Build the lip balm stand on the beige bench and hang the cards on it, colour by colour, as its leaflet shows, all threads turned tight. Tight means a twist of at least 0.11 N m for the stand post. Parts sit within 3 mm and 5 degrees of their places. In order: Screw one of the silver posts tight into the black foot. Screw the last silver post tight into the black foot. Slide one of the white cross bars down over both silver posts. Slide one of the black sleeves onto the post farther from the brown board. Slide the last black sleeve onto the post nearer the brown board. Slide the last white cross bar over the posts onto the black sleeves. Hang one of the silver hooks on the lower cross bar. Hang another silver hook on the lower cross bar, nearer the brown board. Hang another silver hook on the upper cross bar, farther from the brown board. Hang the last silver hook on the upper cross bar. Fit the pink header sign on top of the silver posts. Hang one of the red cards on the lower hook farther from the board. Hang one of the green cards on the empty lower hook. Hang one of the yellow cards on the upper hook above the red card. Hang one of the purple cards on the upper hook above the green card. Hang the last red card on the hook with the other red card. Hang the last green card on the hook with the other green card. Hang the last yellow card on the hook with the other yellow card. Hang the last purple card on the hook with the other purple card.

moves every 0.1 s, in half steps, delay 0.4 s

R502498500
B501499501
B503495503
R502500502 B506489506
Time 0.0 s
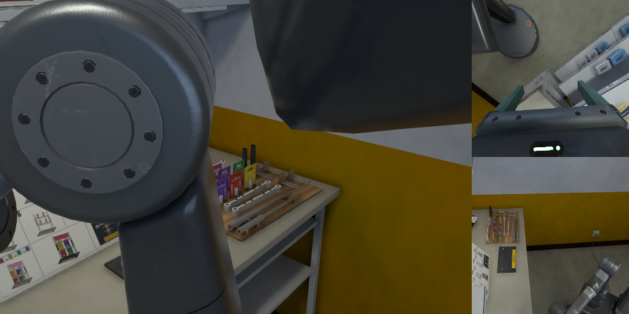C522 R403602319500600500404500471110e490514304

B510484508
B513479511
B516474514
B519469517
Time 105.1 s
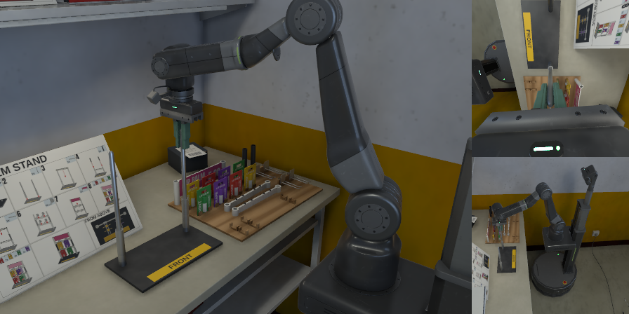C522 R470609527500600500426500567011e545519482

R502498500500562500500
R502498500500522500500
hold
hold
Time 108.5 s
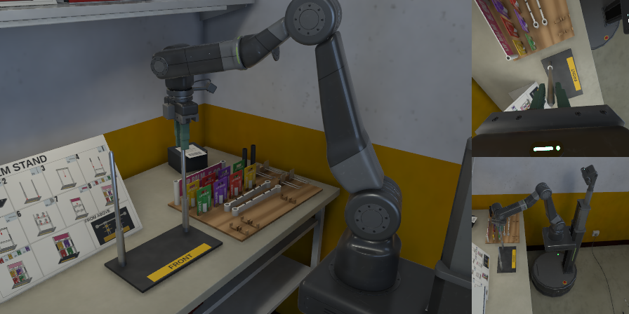C522 R470609527500600499562499421020e544520482

R502498498500398502500
R502498500500398500500
R502498500500396500500
R502500500500396500500
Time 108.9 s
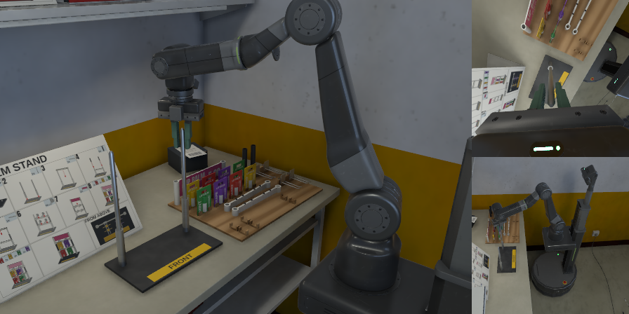C522 R470609527500600500599500488020e544520482

R504500500500404502500
R502498498500442502500
R502498498500480500500
hold
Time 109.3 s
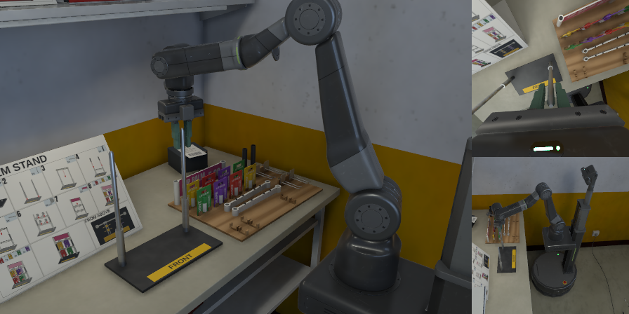C522 R470609527500600500579500562020e544520482

R502498500500500500480
hold
hold
hold
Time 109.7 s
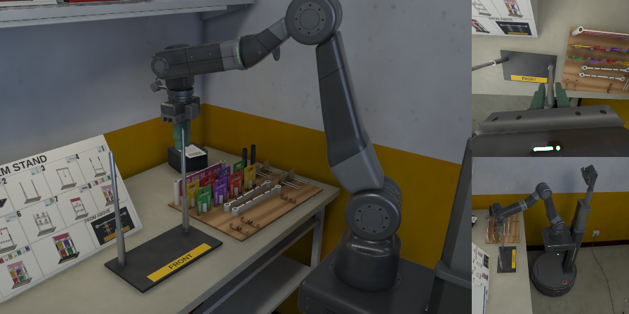C522 R470609527500600500551500586020e545520482

hold
hold
R502500498500504500500
R502500498500516500500
R504500500500534500500
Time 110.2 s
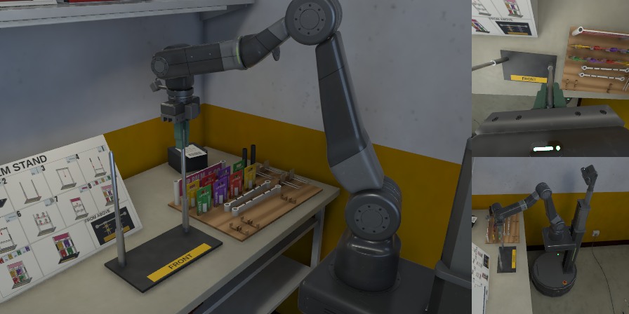C522 R470609527500600500551500586011e545520482

R504502500500564500500
R502502498500590500500
R502502498500600500500
R502502498500602500500
R502500498500604500500
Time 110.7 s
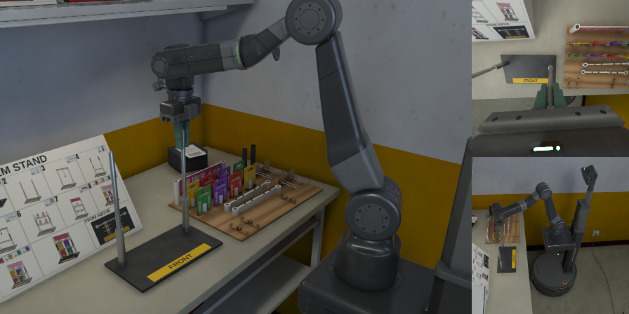C522 R470609527500600500562500578011e545520482

R502500498500604500500
R502500498500604500500
R500500498500604500500
R500500498500602500500
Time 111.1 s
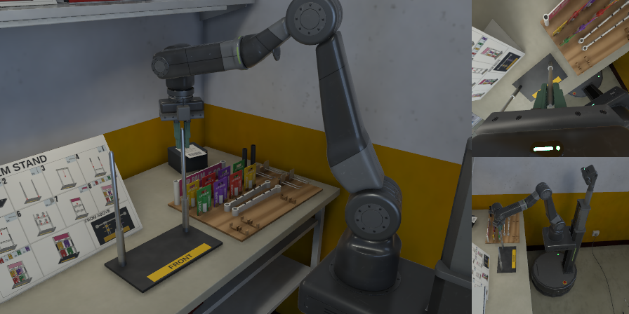C522 R470609527500600500598500517011e545520482

R500500498500602500500
R500500498500602500500
R500500500500604500500
R500500500500604500500
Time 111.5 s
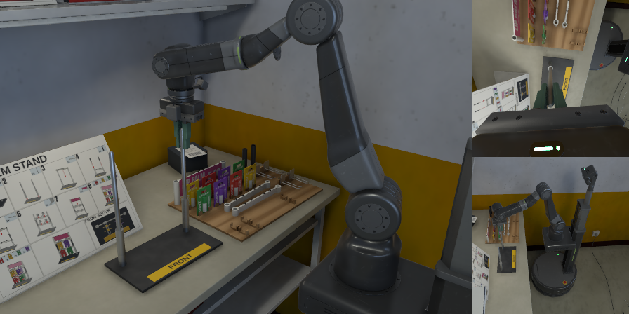C522 R470609527500600500581500442011e545519482

R498500500500602500500
R498500500500602500500
R498500500498604500500
R500500500498604500500
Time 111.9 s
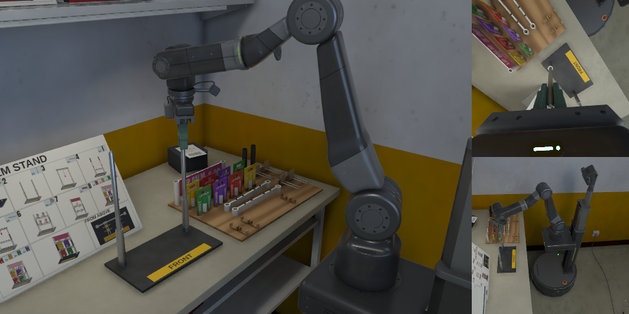C522 R470609527500600500516500401011e545519482

R500500502498602500500
R500500502498602500500
R500500502500604500500
R500500502500604500500
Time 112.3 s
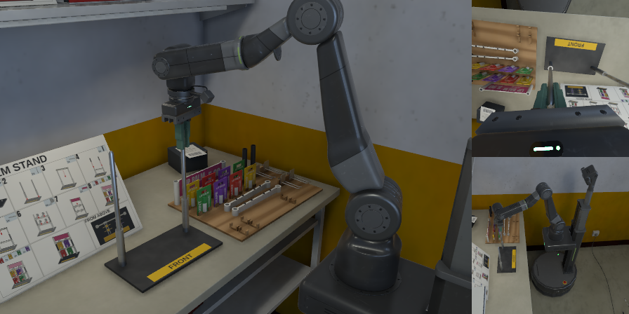C522 R470609527500600500441500419011e545519482

R500500502498602500500
R500500502500602500500
R502500502500604500500
R502500502500604500500
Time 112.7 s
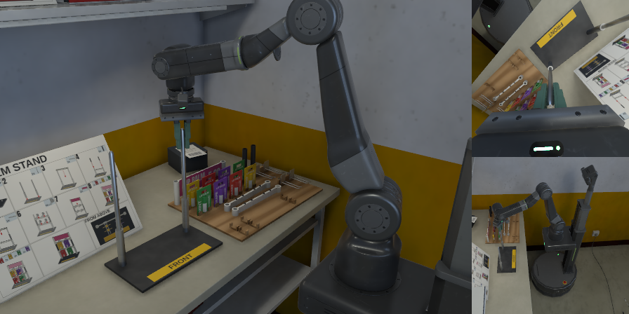C522 R470609527500600500401500484011e545519482

R502500500500604500500
R502500500500604500500
R500500500500596500500
R500498500500560500500
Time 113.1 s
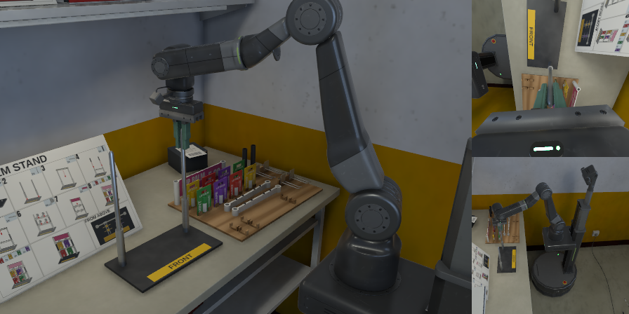C522 R470609527500600500419500559012e545519482

hold
hold
hold
R502498500500518500500
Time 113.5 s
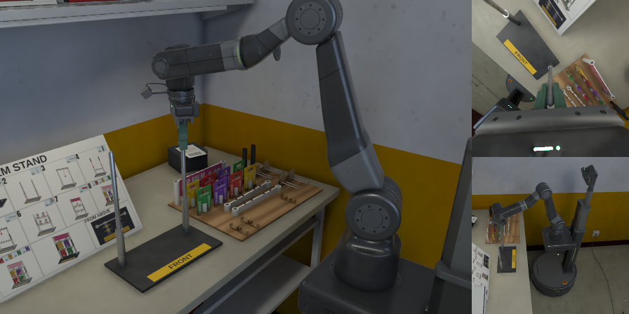C522 R470609527500600500482500598012e545520482

R502498500500532500500
R502498500500522500500
hold
hold
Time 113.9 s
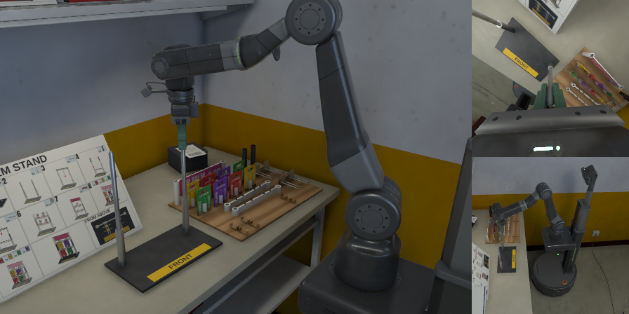C522 R470609527500600500491500600011e545520482

R502498500500502500510
R502498500500502500509
hold
hold
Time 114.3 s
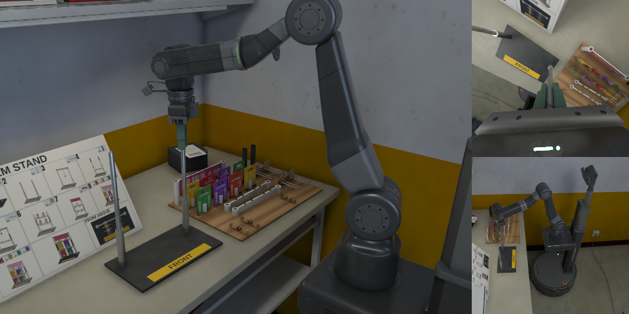C522 R470609527500600500506500600011e545520482

R504500498500492500500
R504500498500456500500
R502498500500418500500
R502498500500400502500
R502500498500398502500
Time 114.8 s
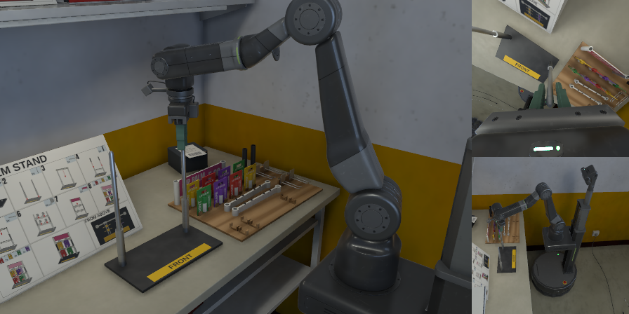C522 R469609527500600500507500600021e544520482

R502498498500398500500
R502498500500396500500
R502498500500396500500
R502498500500396500500
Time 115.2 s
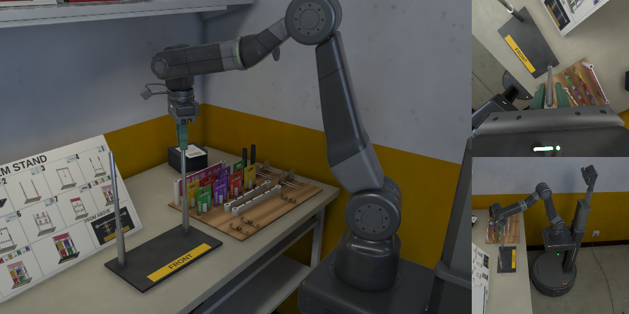C522 R470609527500600500456500590020e545519482

R502498498500396500500
R504500498500398500500
R504500500500398500500
R502498500500396500500
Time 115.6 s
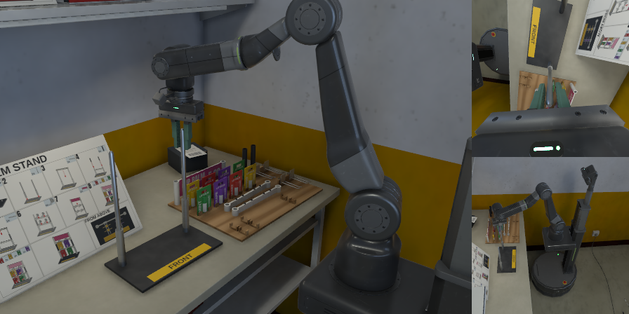C522 R470609527500600500405500532020e545519482

R502498500500396500500
R502498498500398500500
R502498498500398500500
R502498500500396500500
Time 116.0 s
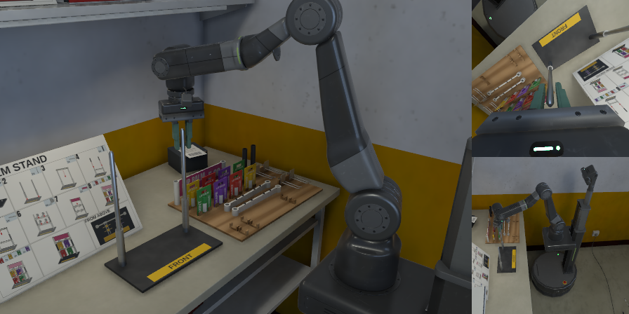C522 R470609527500600500411500455020e545519482

R502500500500396500500
R502500500500398500500
R502498498500398500500
R502498498500396502500
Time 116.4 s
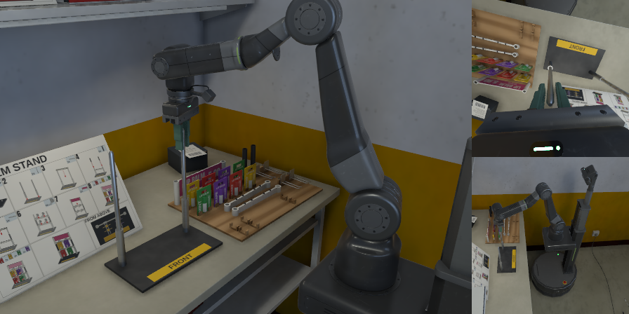C522 R470609527500600500469500405020e545520482

R504498498500396502500
R504498500500404500500
R502498500500442500500
R502500500500480500500
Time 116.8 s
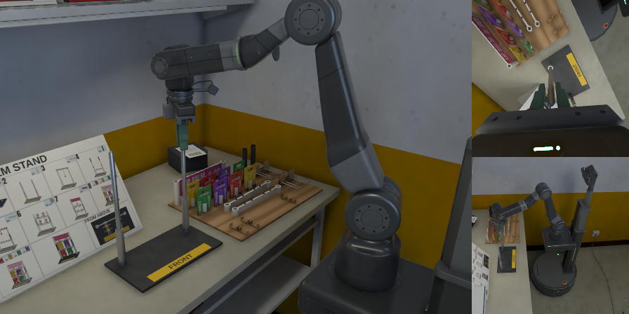C522 R470609527500600500546500411020e544520482

hold
R502498500500500500480
hold
hold
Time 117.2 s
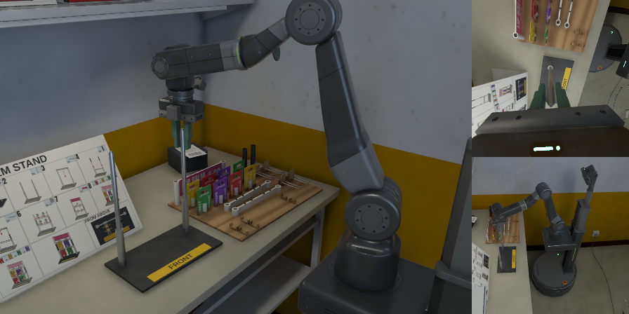C522 R470609527500600500590500457020e545520482

hold
hold
hold
R502498500500504500500
R500498500500516500500
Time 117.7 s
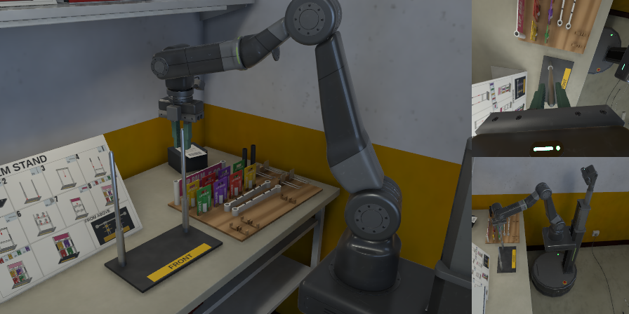C522 R470609527500600500591500458013e544520482

R500498500500534500500
R500498498500566500500
R500498498500594500500
R500498500500606498500
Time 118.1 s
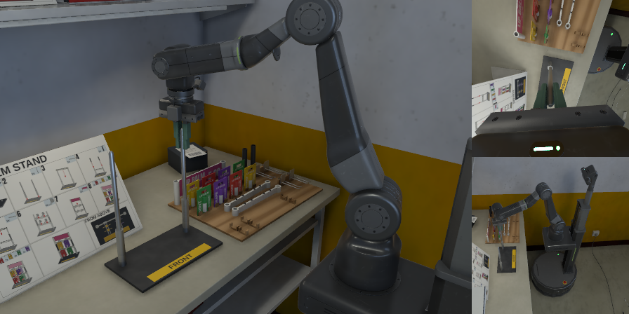C522 R470609527500600500590500456011e545520482

R502498500500608500500
R502498500500608500500
R502498500500608500500
R502498500500608500500
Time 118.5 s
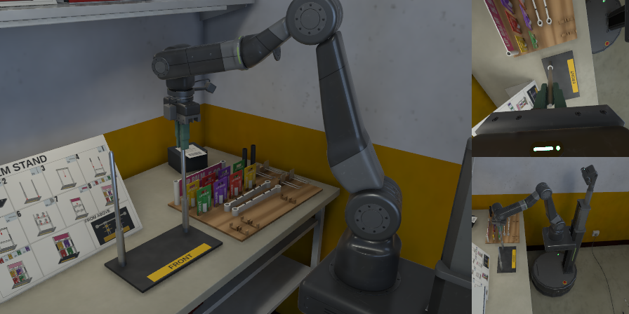C522 R470609527500600500553500415012e545519482

R502498500500608500500
R502500500500608500500
R502500498500608500500
R502500498500608500500
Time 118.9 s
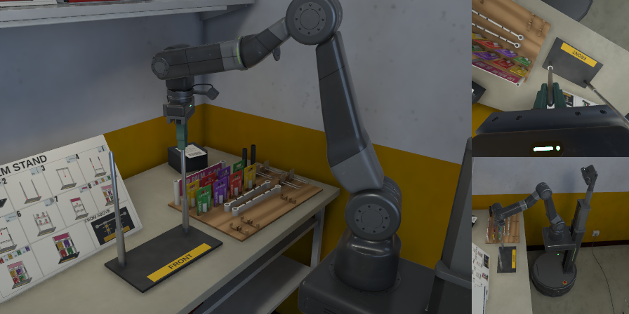C522 R470609527500600500475500403011e545519482

R502500498500608500500
R502498498500608500500
R502498498500600500500
R502498500500562500500
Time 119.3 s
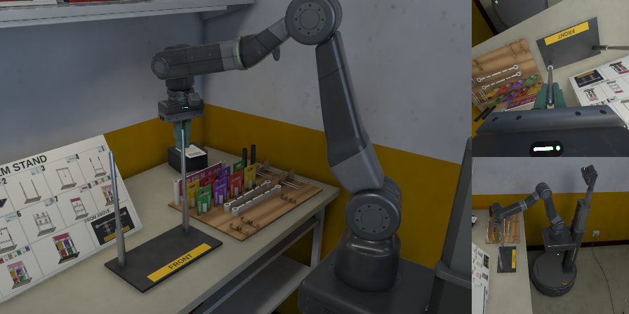C522 R470609527500600500412500452011e545520482

R500498500500522500500
hold
hold
R502498500500516500500
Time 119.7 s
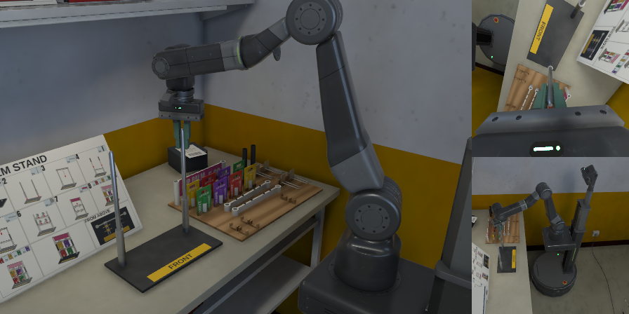C522 R470609527500600500403500525012e545519482

R502498500500530500500
R500498498500522500500
hold
R500498498500502500500
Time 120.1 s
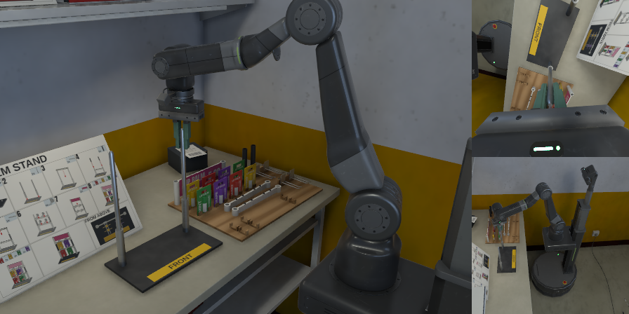C522 R470609527500600500405500530012e545520482

hold
R500498498500504500500
R500498498500516500500
R500498500500528500500
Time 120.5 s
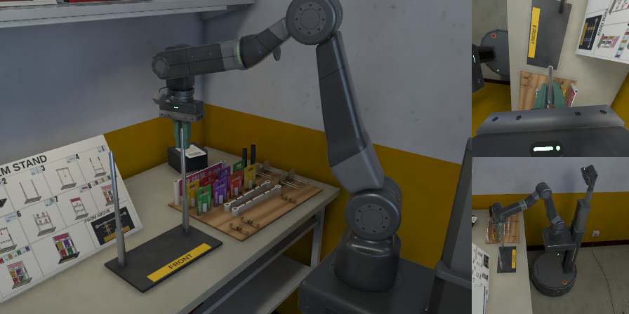C522 R470609527500600500410500543011e545520482

R500498500500522500500
hold
hold
R500498500500500500510
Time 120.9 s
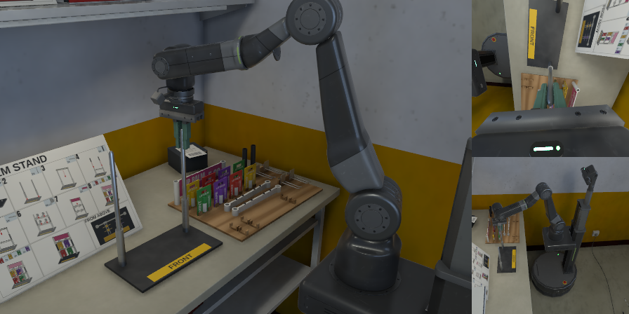C522 R470609527500600500414500550012e545520482

R500498500500500500508
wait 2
R502500498
hold
R504498500500492500500
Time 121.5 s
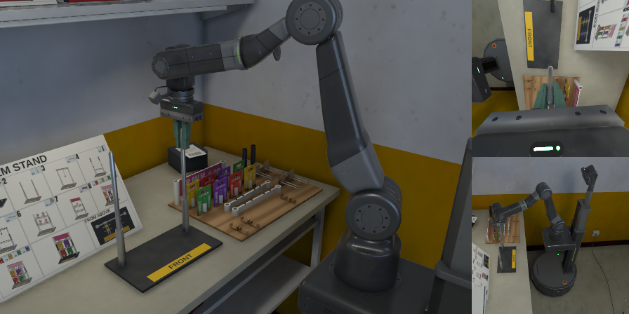C522 R470609527500600500417500556011e545520482

R502498500500454500500
R502498500500414500500
R502498498500396500500
R504498498500392500500
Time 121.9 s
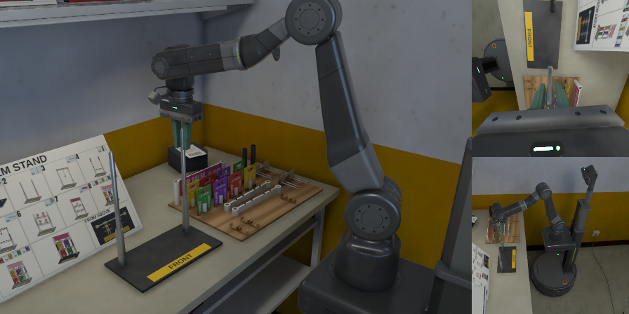C522 R470609527500600500417500556020e545520482

R502500500500392502500
R502500500500392502500
R502498500500392500500
R502498498500392500500
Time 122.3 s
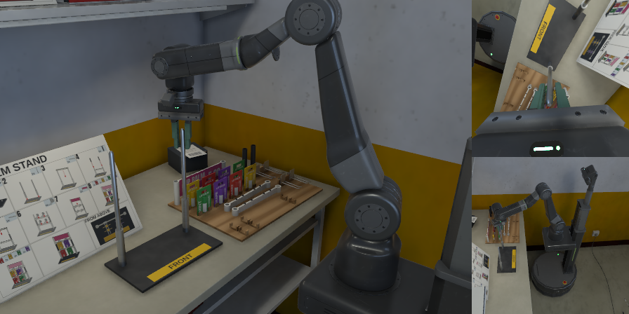C522 R470609527500600500400500505020e544520482

R502498498500392500500
R504498498500392500500
R504498500500392502500
R502500500500392502500
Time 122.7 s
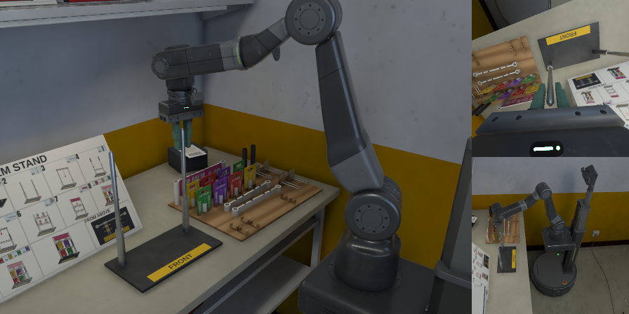C522 R470609527500600500429500430020e544520482

R502498500502392500500
R502498500502392500500
R502498498500392500500
R502500498500400500500
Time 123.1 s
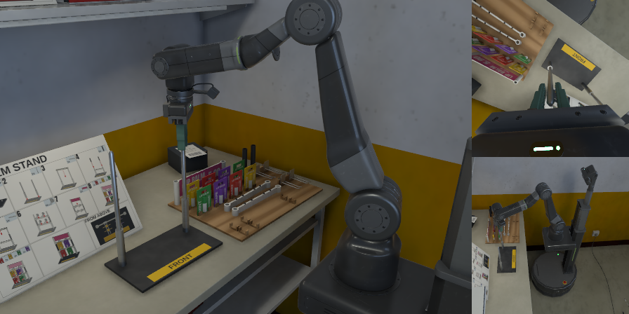C522 R470609527500600499504499400020e545520482

R502500498500438500500
hold
R502498500
R502498500500500502480
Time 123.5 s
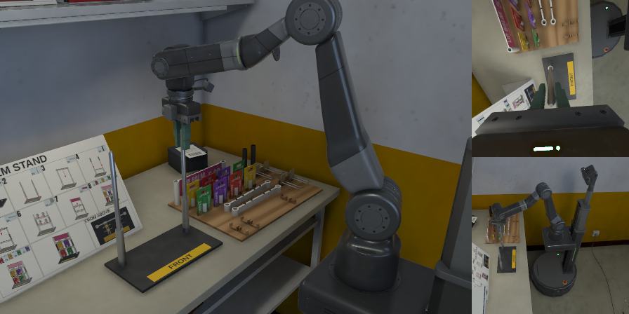C522 R470609527500600500576500435020e545520482

hold
R504498500500500500500
R502498500
R500498500500502500500
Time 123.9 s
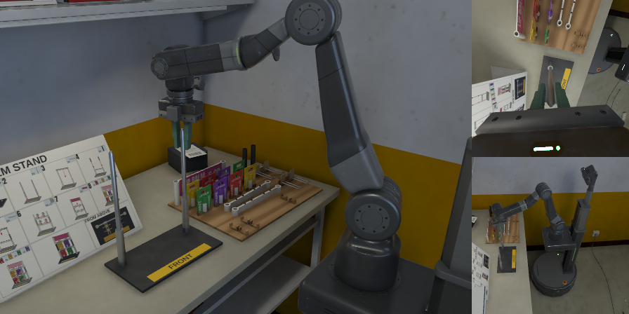C522 R470609527500600500591500458020e544520482

R502498500500516500500
R502498500500536500500
R502498500500566500500
R500498500500594500500
